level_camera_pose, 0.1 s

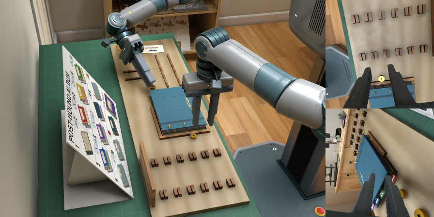R -21 851 1110, 52 48 -71, -29 88 38, 20. L 138 764 812, 1 100 -1, -97 1 -24, 34. Base. Camera 924, 2 66 75, 100 -3 0
R495713528552548429471588538020 L534691453501600499403501476034 B500500500

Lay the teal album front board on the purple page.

R492710530551567446451574545020 L532706464500600500403500476034
